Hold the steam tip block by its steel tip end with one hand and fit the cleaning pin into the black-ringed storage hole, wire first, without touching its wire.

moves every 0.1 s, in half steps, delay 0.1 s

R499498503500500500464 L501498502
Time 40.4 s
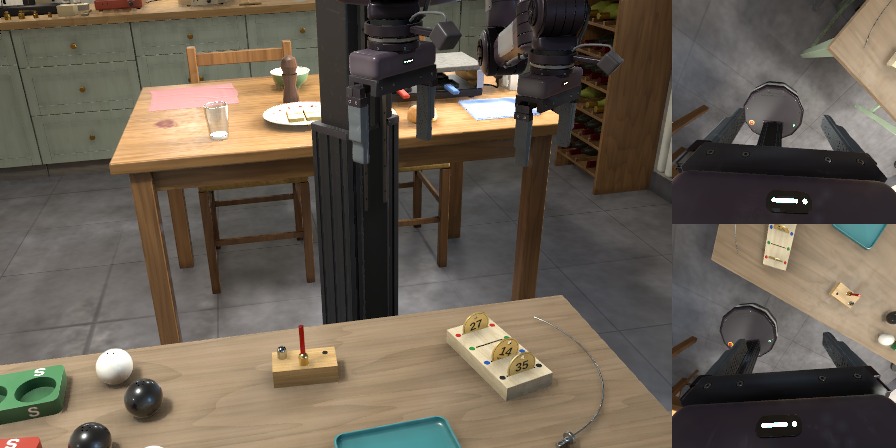C526 R516572454500600500428500431110e451470468 L578591498500600500428500431110e580567583

R490502495497494497500
R474510481493486492500
R459520468490478489500e475466538
R442528457486474486500e488442544
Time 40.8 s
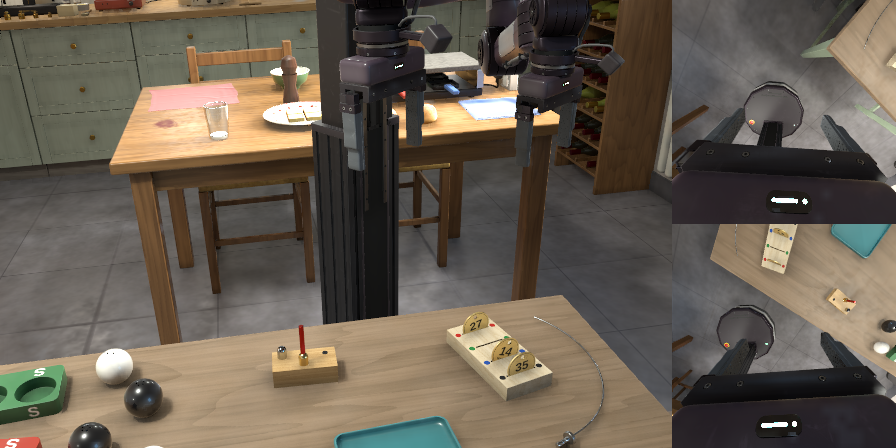C526 R513574451504600497433501426097e448470471 L578591497500600500428500431110e580567583

R433532447488472483500e490448544 L499500504
R429536442488470483500e492470531
R429540442488470483500e493488515
R429542444489470481500
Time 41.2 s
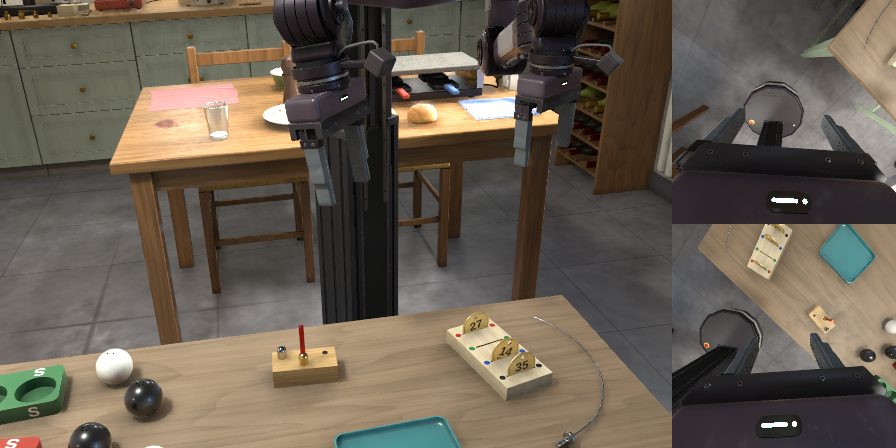C526 R498582439518598491451500413074e446460479 L578591498500600500428500431110e580567583

R429546444491470480500
R433550447491470480500
R438556450493470479500
R443560452493472481500
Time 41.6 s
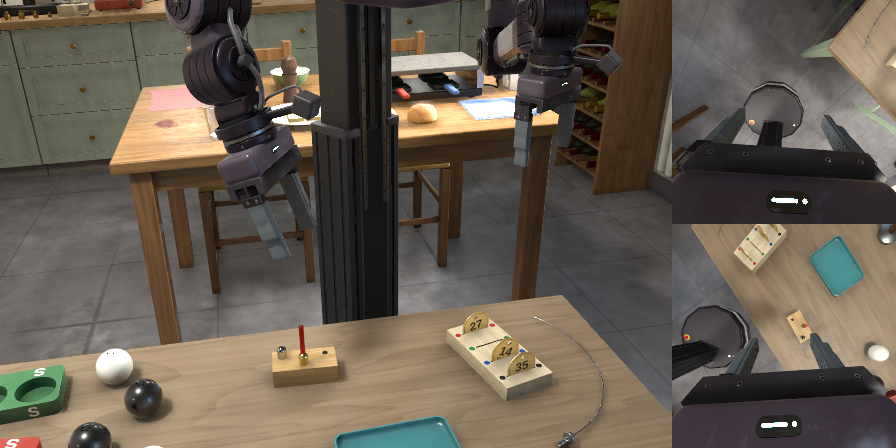C526 R483593426535593491472501404074e444464478 L578591498500600500428500431110e580567583

R451568458495472480500
R461578463497470480500
R476576474497472480500
R491566486498476482500
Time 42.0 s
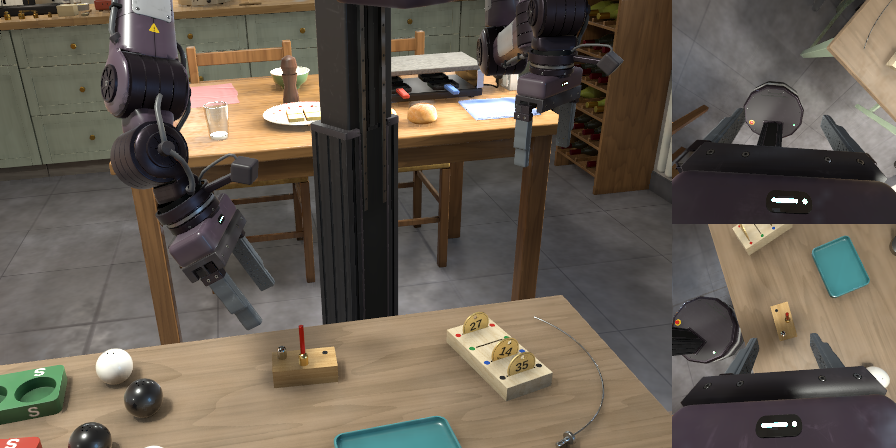C526 R473609416550586498495501400074e443484471 L578591498500600500428500431110e580567583

R501548496497480486500
R507530502498482488500
R508514504499488492500
R506504504
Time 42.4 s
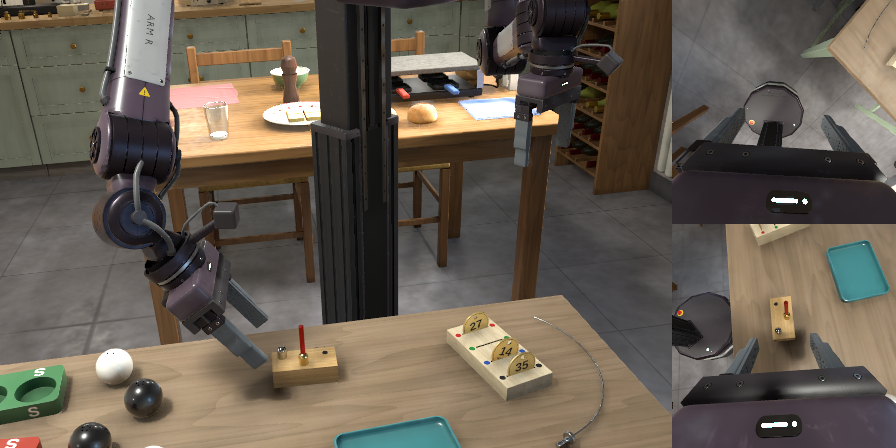C526 R474619415560580506510500401074e445503469 L578591498500600500428500431110e580567583

hold
hold
R499496503500500500500
hold
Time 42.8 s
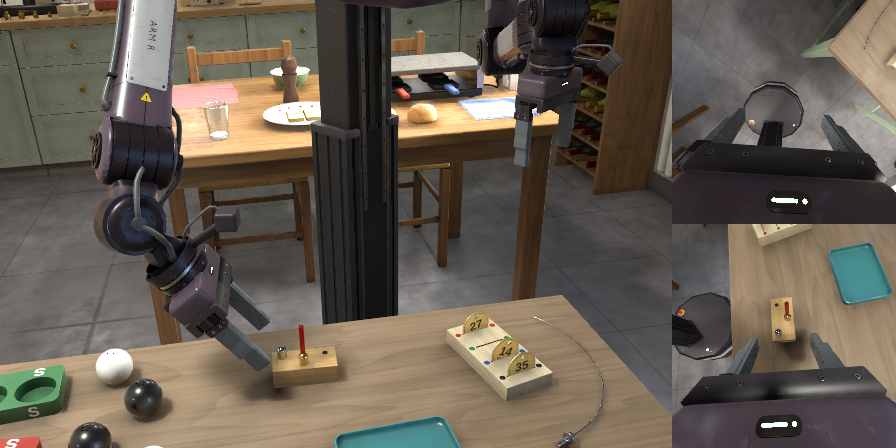C526 R474619415560580507511500401074e445506469 L578591498500600500428500431110e580567583

R501500504500500500482
R505512507
R511524507
R518534509
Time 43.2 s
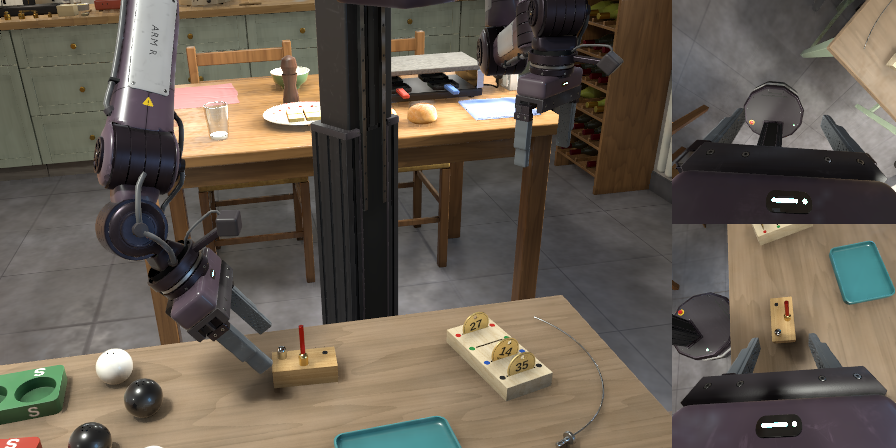C526 R475621415560580507511500401062e446507469 L578591498500600500428500431110e580567583

R522536507
R519530506
R514518504
R508508506
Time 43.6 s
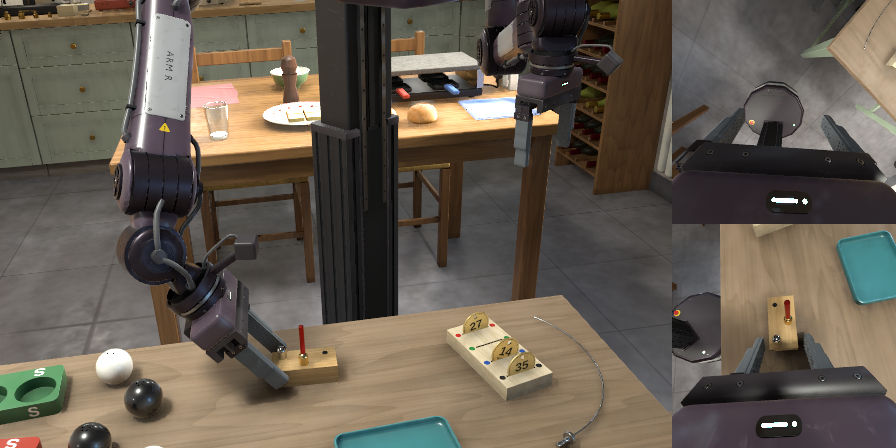C526 R479629416560580507511500401056e449514469 L578591498500600500428500431110e580567583

R504502505500500500460
R502500506500500500460
R501500504498500501460
hold
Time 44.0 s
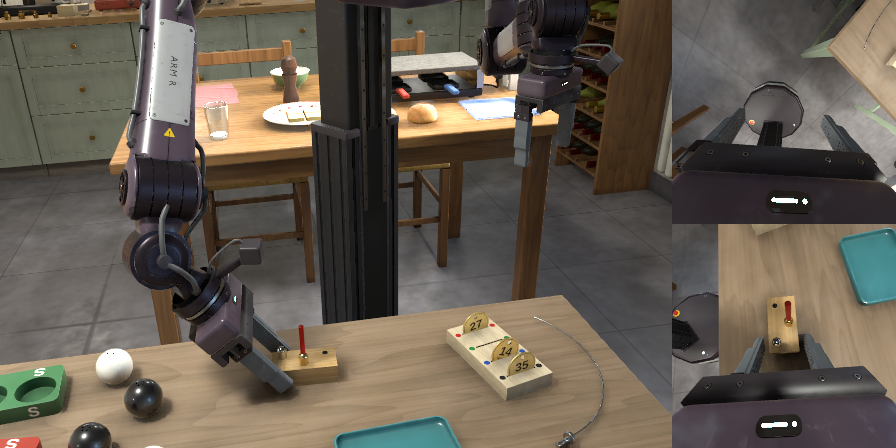C526 R480630416560580507511500401054e450516468 L578591498500600500428500431110e580567583

R499498504500500500460
R499496504500500500490
R501496504500500500490
R501496504500500500490
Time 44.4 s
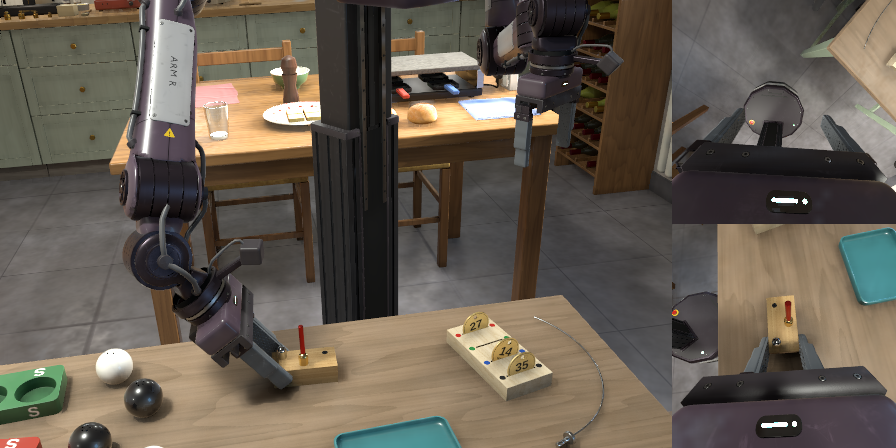C526 R480630416560580507511500401039e450516469 L578591498500600500428500431110e580567583

hold
hold
hold
hold
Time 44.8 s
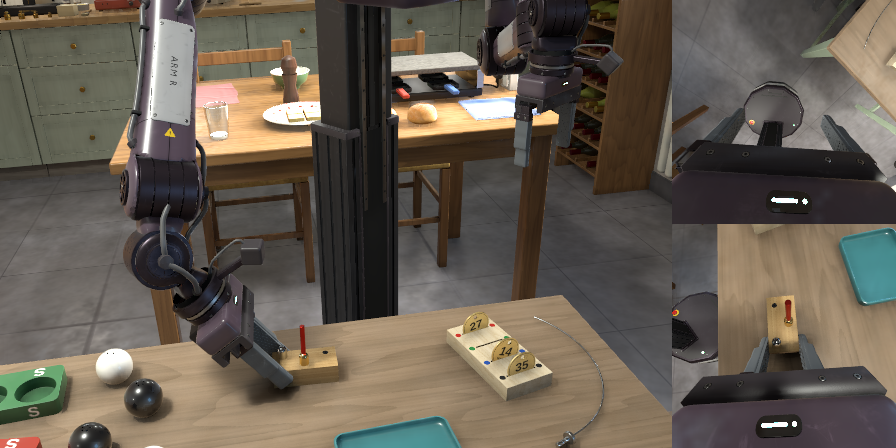C526 R480630416560580507511500401039e450516468 L578591498500600500428500431110e580567583

hold
hold
R500496506
R501494508
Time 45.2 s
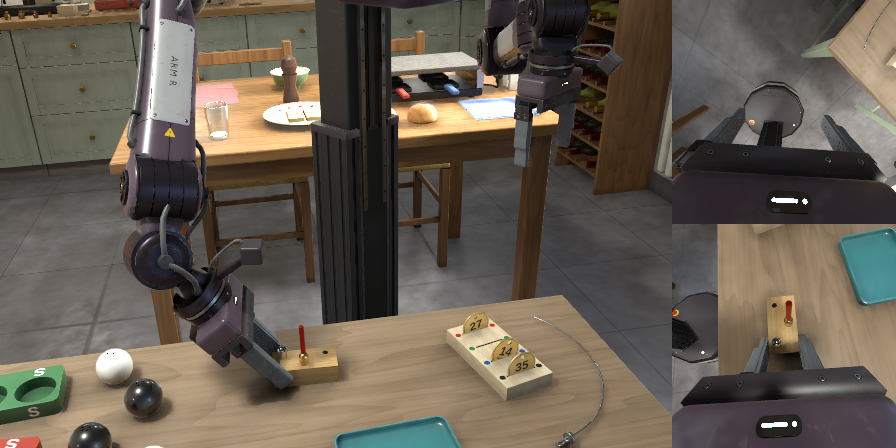C526 R480630416560580507511500401039e450516468 L578591498500600500428500431110e580567583

hold
hold
hold
R501480504 L497494492494506496460
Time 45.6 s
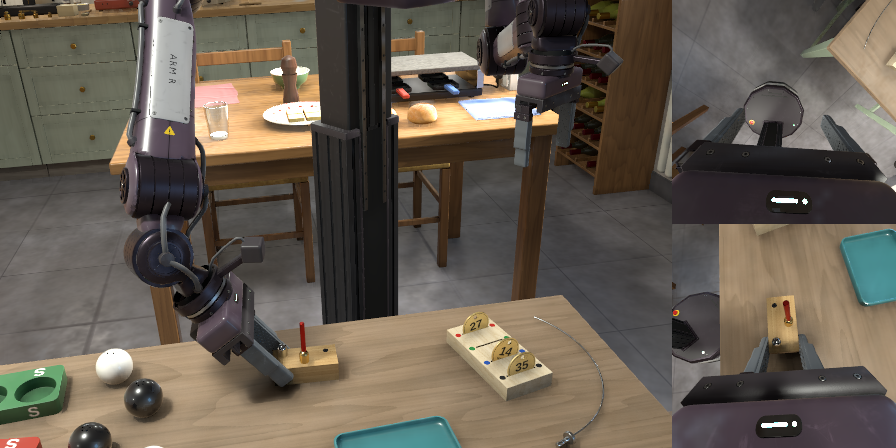C526 R480630416560580507511500401039e449515469 L578591498500600500428500431110e580567583

R506460506 L494490483488514489460
R517442511 L489486474483518487460
R534434520 L484484467480520486500
R558434526 L482482462480520486460
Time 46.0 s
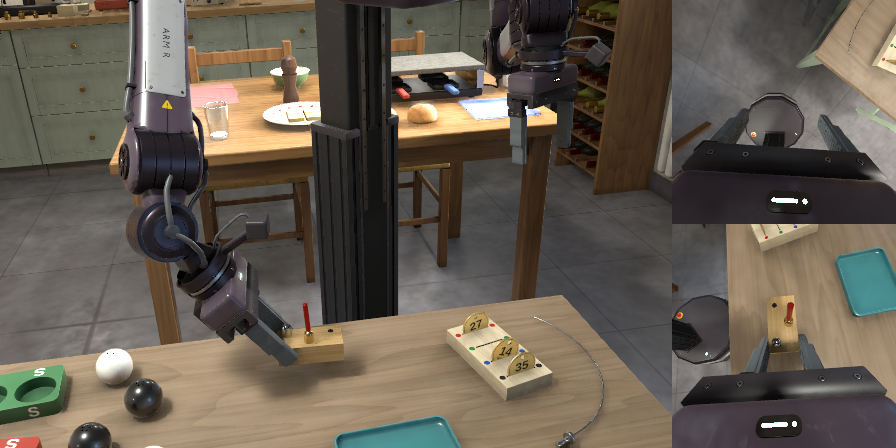C526 R483621417560580507511500401039e446507469 L576589493507599490421500439093e582566583

R576440530 L483482457478520486460
R585452536 L483484457478522486460
R590462538 L482484455477522489462
R592472538 L482486455478522491500
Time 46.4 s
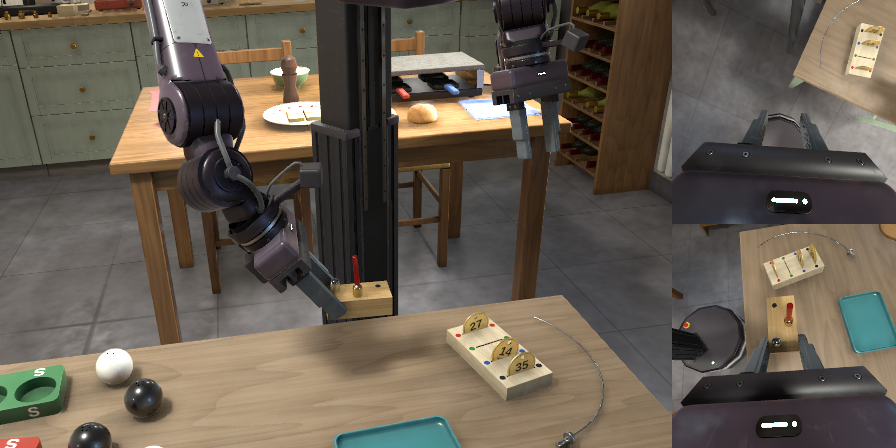C526 R500610424560580507511500401039e444494470 L572586483515595473412500453039e588565580

R592478540 L482486455477522489500
R594482539 L480488454475522490500
R594488539 L482492453474522492500
R596490538 L483496453475522494500
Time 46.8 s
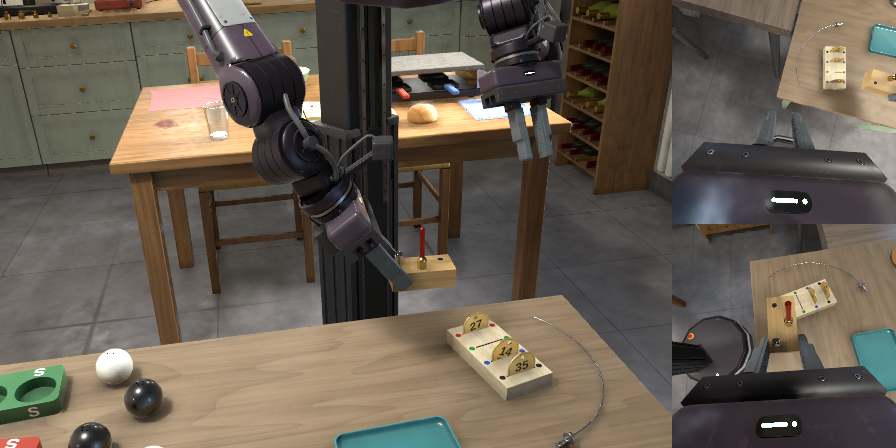C526 R520606432560580507511500401039e444493469 L568583472516588454405501468022e593563577

R597492540 L483496453475522496500
R597494540 L483498453475522496500
R592496540 L486502454475520496500
R580496533 L489508455473520497500
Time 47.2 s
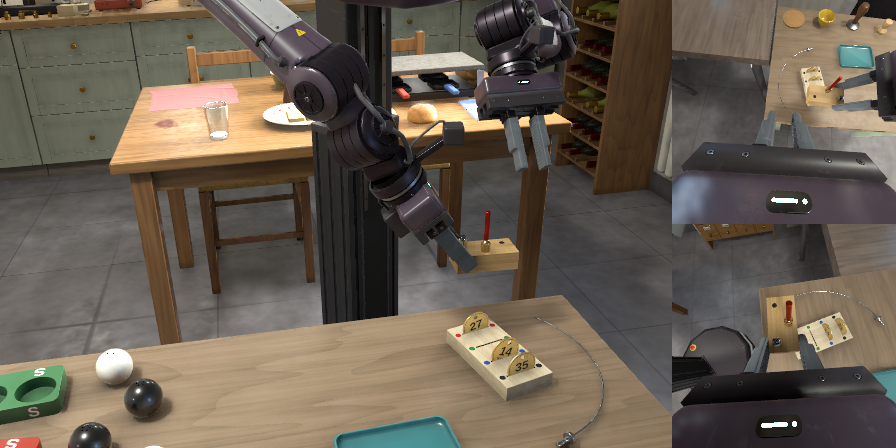C526 R541605440560580507511500401039e446503468 L565583461510577437401500484022e599561575

R565498528 L489510457474522499500
R548498521 L492510465477520500500
R532498514499502498500 L493508475478518499500
R514498510 L495504485481514500500
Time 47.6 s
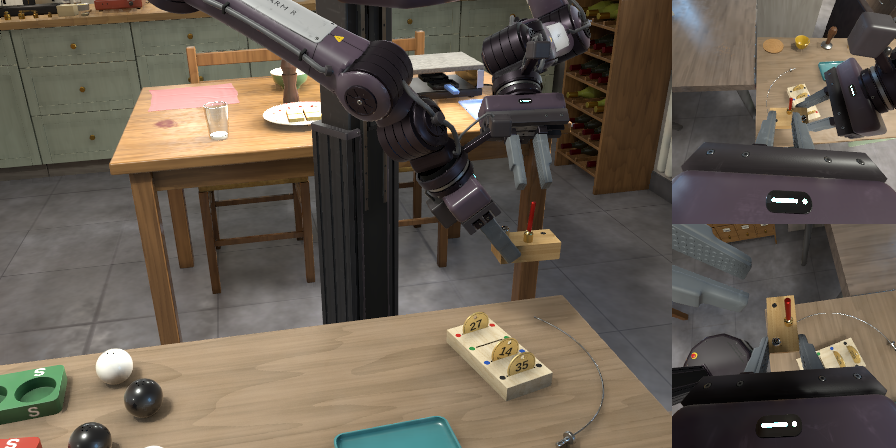C526 R555605445560580507511500401039e451513466 L563586452501564423400500499022e604559574

R505498507 L497500492485512501500
L497500499492508501500
hold
hold
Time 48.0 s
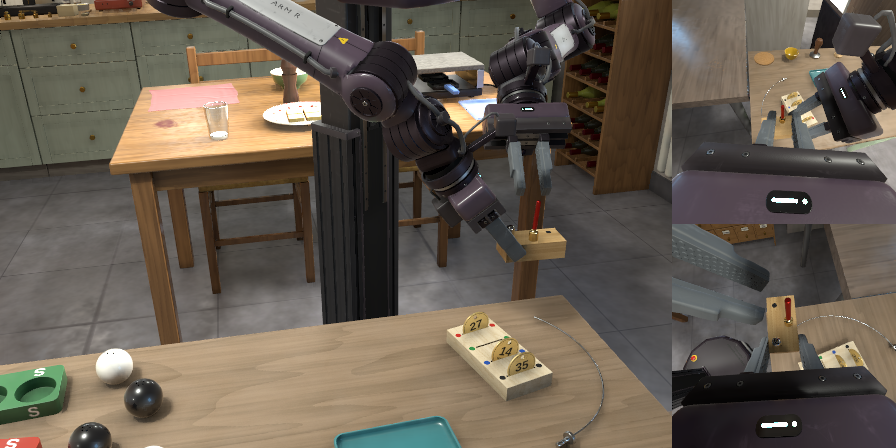C526 R556605446560580506511500401039e452514466 L562586449495557418400500506022e606558575

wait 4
L500496506
hold
hold
hold
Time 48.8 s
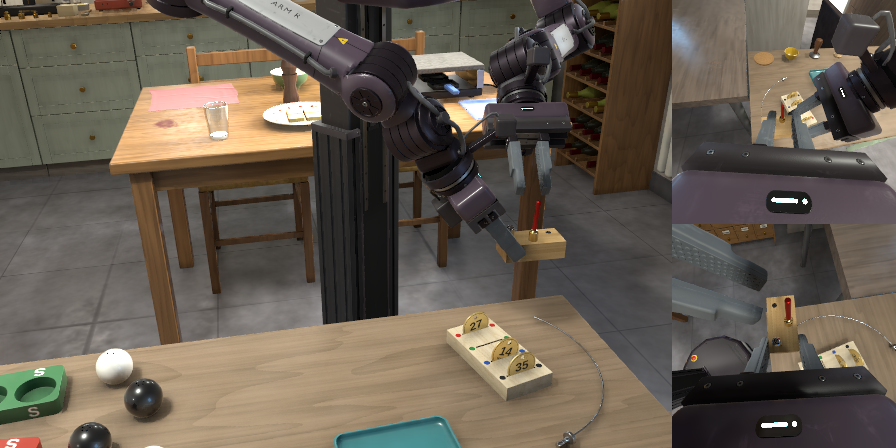C526 R556605446560580506511500401039e452514466 L562586450495557418400500506022e607558576

L499506492500500500496
L499512479
L498516471499500498496
L498518471499498498496
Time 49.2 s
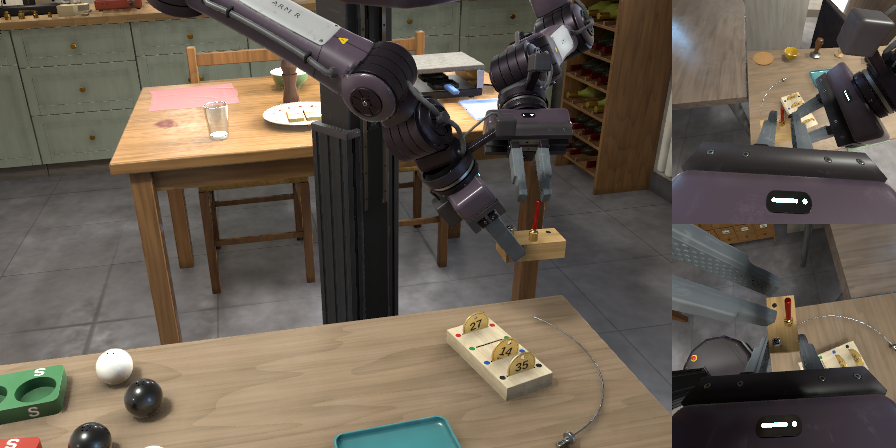C526 R556605446560580506511500401039e452514466 L562588446495558418400500506018e605558574

L499514479498500501495
L500508489
L502502499500500500500
hold
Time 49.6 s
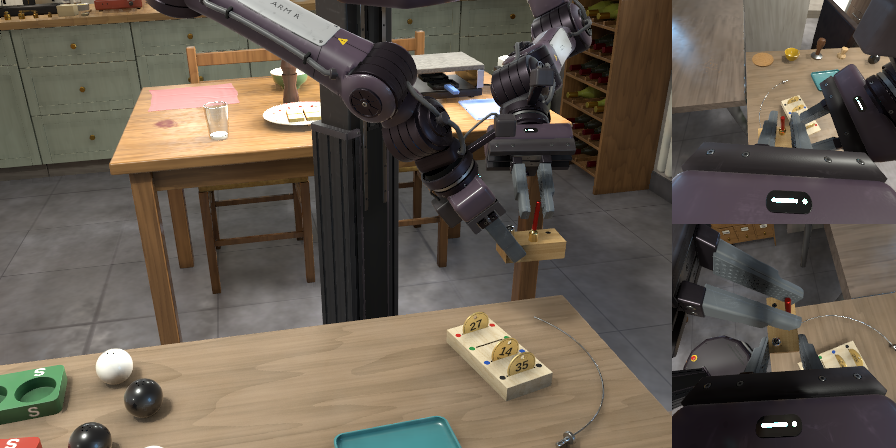C526 R556605446560580506511500401039e452514466 L562591442495557418400500506018e603557570

L499498504
hold
L499498503500500500496
L499498503500500500496
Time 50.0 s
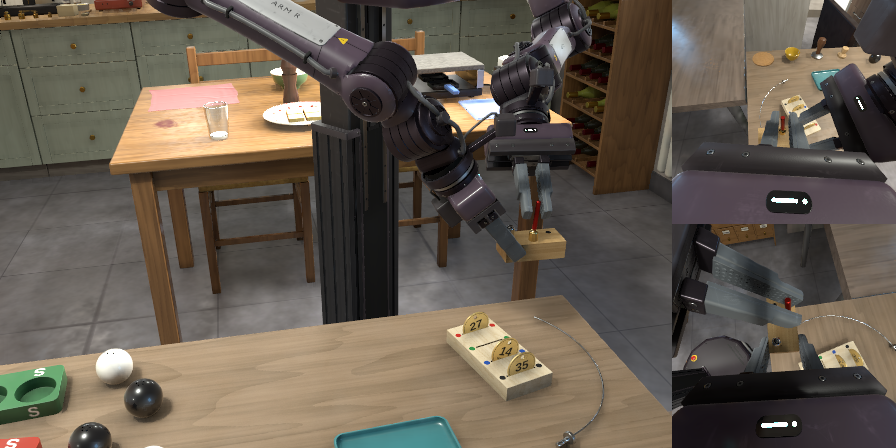C526 R556605446560580506511500401039e452514466 L562591442495557418400500506012e603557569

hold
L501498504500500500497
hold
hold
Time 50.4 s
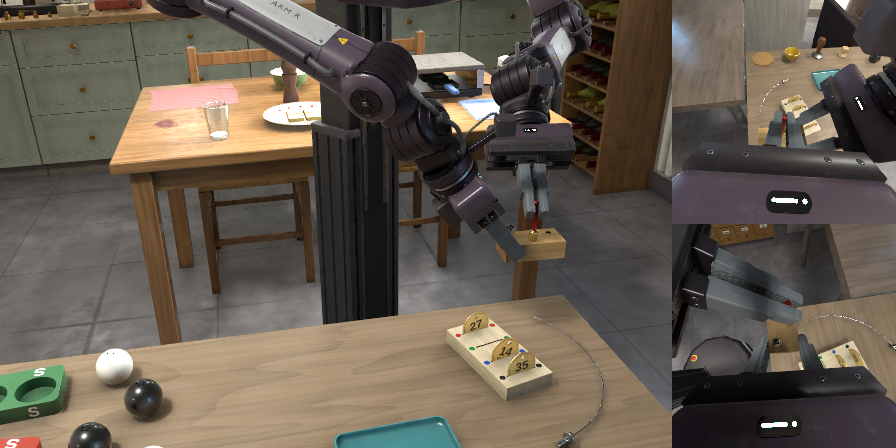C526 R556605446560580506511500401039e452514466 L561591442495558418400500506005e603557569

hold
L499492503e506496492
L499486503
L501480504
L501476504
